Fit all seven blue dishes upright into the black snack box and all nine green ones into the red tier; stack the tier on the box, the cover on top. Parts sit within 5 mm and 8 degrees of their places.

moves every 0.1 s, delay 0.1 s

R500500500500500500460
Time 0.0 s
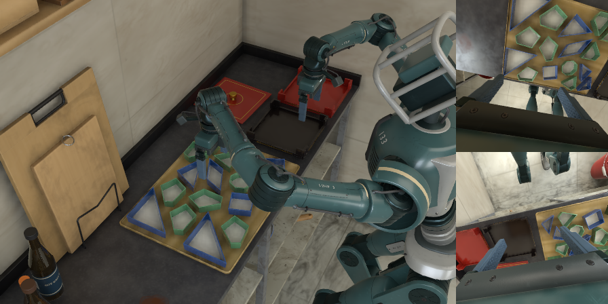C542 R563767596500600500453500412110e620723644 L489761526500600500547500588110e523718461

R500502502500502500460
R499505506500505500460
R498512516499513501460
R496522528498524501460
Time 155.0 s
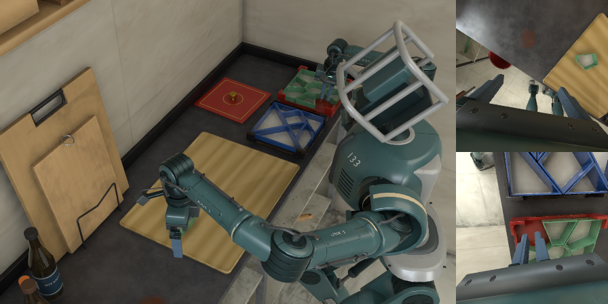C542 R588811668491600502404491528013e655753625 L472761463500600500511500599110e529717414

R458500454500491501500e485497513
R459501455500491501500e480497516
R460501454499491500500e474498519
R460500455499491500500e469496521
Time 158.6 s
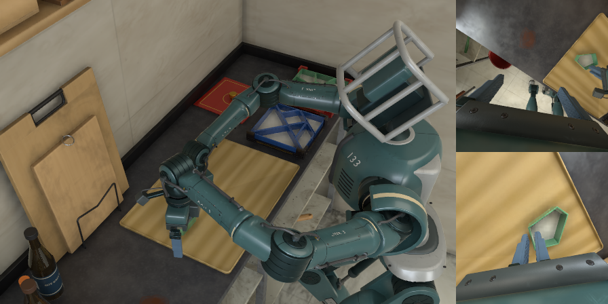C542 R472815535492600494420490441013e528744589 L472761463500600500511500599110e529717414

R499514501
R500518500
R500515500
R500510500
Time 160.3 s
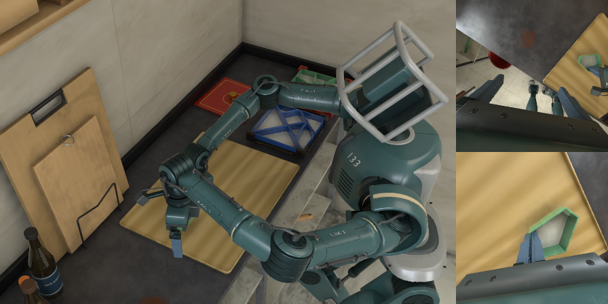C542 R472817536492600495420491441002e528745589 L472761463500600500511500599110e529717414

R522474526500515500500
R531485537500521500500e520481543
R536495542500525500500e525484545
R539499545500527499500
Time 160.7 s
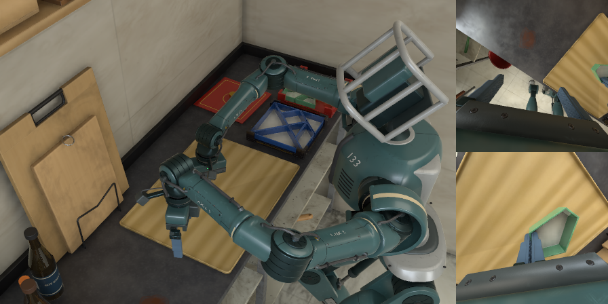C542 R484808551490600498406490468002e536735608 L472761463500600500511500599110e529717414

R540500547500527499500
R540500547500527500500
R540500546500527500500
R540501547500528499500
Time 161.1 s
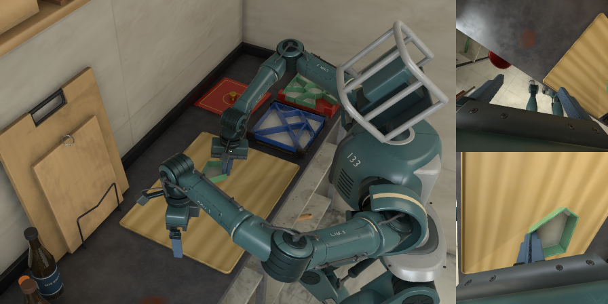C542 R502807570490599501401490507002e552734626 L472761463500600500511500599110e529717414

R540501547500528499500
R540500547500527500500
R541500547500527500500
R540500546500527500500
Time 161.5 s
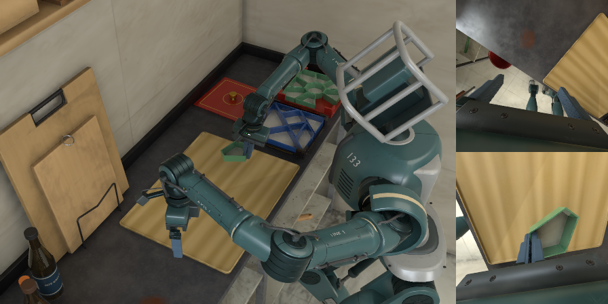C542 R517807588491600504410490542002e569735638 L472761463500600500511500599110e529717414

R540500547501527499500
R540500547501527499500
R540500546500527500500
R541500547500527500500
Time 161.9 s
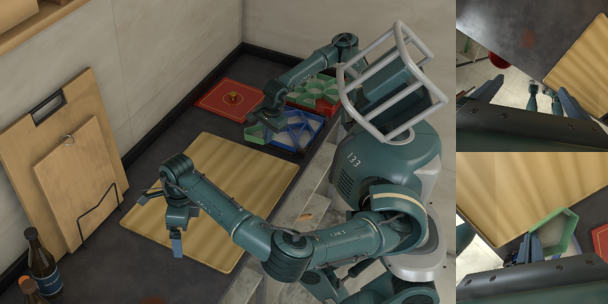C542 R536807610494600507438491578002e603743646 L472761463500600500511500599110e529717414

R541500547501527499500e564519493
R541500546501527499500e557522487
R540500546501527500500e553519483
R541500547501527500500e549516480
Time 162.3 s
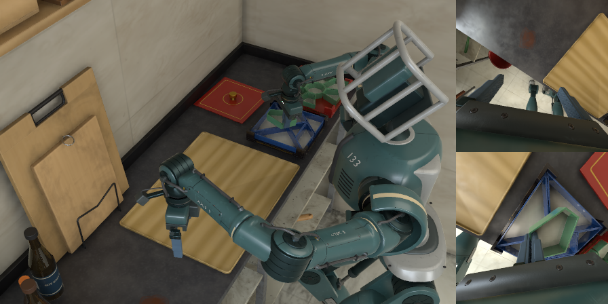C542 R552807627497600509469491595002e623750643 L472761463500600500511500599110e529717414

R541499547501527500500e541514479
R540499546500527500500e535510480
R541500546500527499500e528507482
R540499545501526499500e523506484
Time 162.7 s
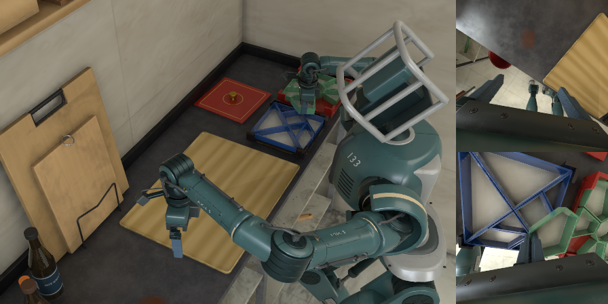C542 R571808650501600509514491599002e645756632 L472761463500600500511500599110e529717414

R539500544501525500500e516505487
R532504537501521500500e511503491
R524507528501517500500e507502494
R514509516501510500500e503502497
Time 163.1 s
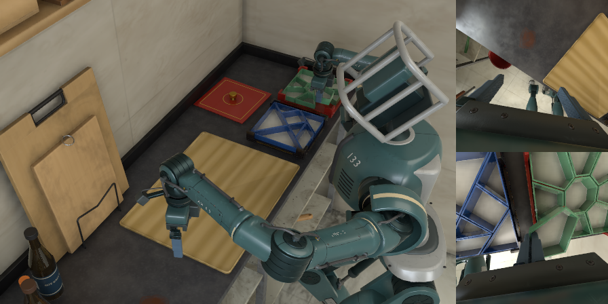C542 R585809665504600508542491590002e650758628 L472761463500600500511500599110e529717414

R505510506
R501506502
R500502501
hold
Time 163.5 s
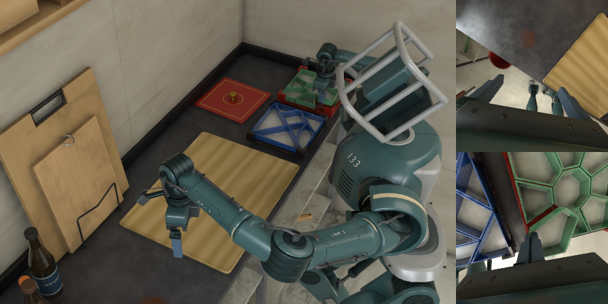C542 R587812668504600509548490587002e651758627 L472761463500600500511500599110e529718414

hold
hold
R499505499499500499500
R498511499498500499500
R498518500
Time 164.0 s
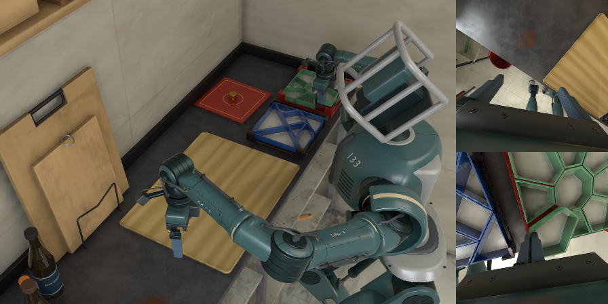C542 R587814667505600508547491588002e650758628 L472761463500600500511500599110e529717414

R500521500e499506499
R501518500e501505498
R500513499e499502500
R500507500
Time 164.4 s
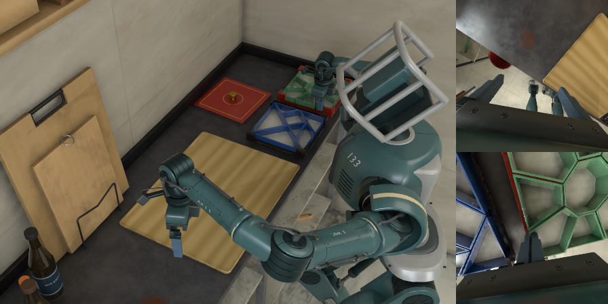C542 R587822667505600507547492588002e649760628 L472761463500600500511500599110e529717414

hold
hold
hold
R500500500
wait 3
R500501500500500500511 L498504503500498501460
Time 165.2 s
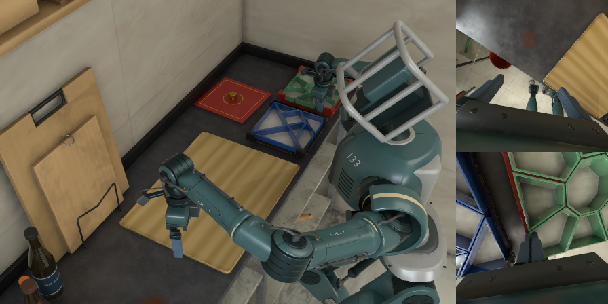C542 R587822667505600507547492588002e649760628 L472761463500600500511500599110e529717414

R500500500 L496509509500495501460
R499496500 L491518523501489503460
R499490500500500500509 L484525536501482506460
R496480497 L480530546501477507460
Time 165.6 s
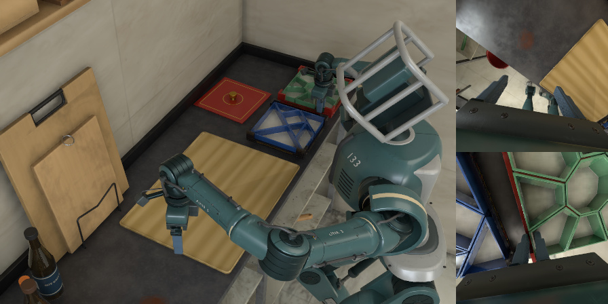C542 R587822667505600507547492588013e649759628 L470765467497600501502499600089e527719417

R492473493500501501500e499499501 L478531552500474508460e480505543
R479478483501502502500e495501504 L477531553499473509460e481505550
R467489473501504504500e489501508 L478530551499474509460e484509552
R458496466501505504500e483500513 L482530541499479507500e488513546
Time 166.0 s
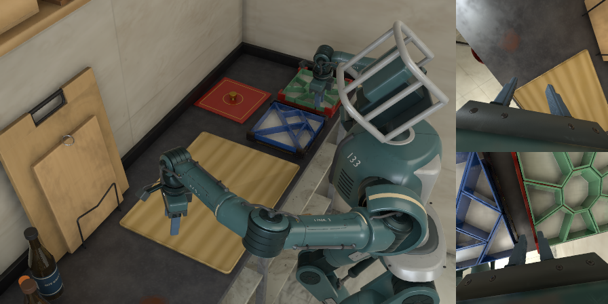C542 R580812662502600508549492587022e647759630 L460780491485599496461498592049e516723440

R453499462501505505500e477498516 L487530530499484505500e492515537
R451500460501505505500e471495518 L492530516500491503500e495515522
R451500460501505505500e466492520 L497531506500497502500
R451499460501506506500 L499531501
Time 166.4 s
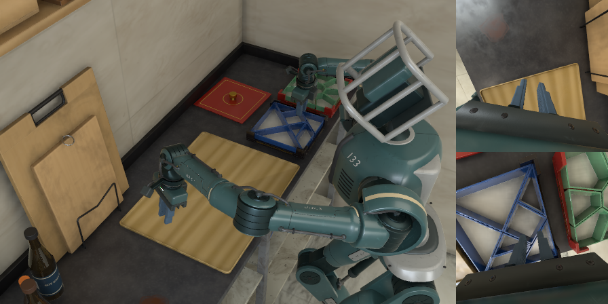C542 R560811646497599510556494582022e635757638 L455793502481598491444496583022e514729451

R451500460501506506500 L500530500
R451500461501505505500 L500530500
R451500460501505505500 L500528500
R452500460501506505500 L500520499
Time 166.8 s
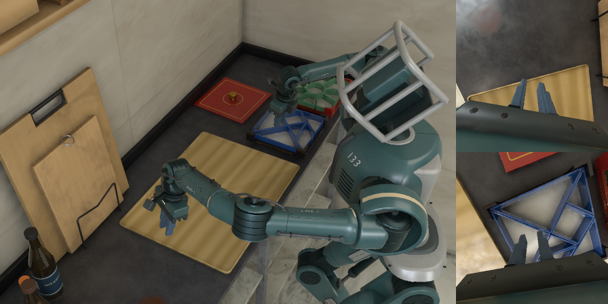C542 R539811629490599513563496577022e612746645 L455806502480598491444496583022e513736452

R452500460502506505500 L500512500
R451500460502505506500 L500505500
R451500460502505506500 L500502500
R452500461501505505500
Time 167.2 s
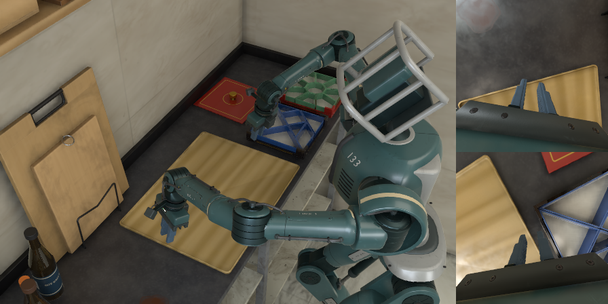C542 R518811611484597518570498572022e582736643 L455811502480598491444496583022e513738452

R451499460502506505500
R452499461502506505500
R452499460502505505500
R452500460502505505500
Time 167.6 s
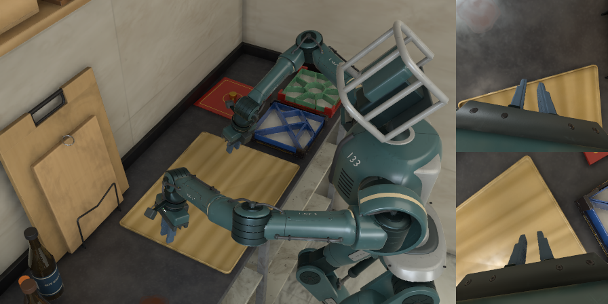C542 R500811597480595522575500566022e562733633 L455811502480598491444496583022e513738452

R452500461503505505500e454499457
R453499462503505505500e458499453
R455499464503505504500e464504453
R464499471502504503500
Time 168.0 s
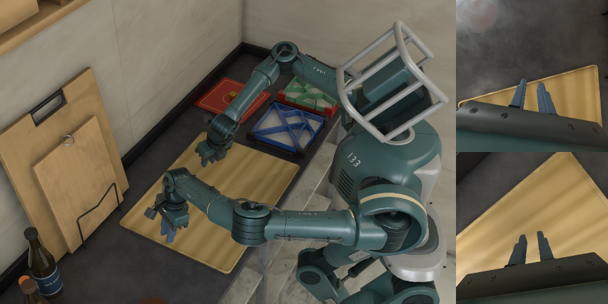C542 R479811580476593528580503560022e541733615 L455811502480598491444496583022e513738452

R475499480502502503500
R486499490501501502500
hold
R499500501
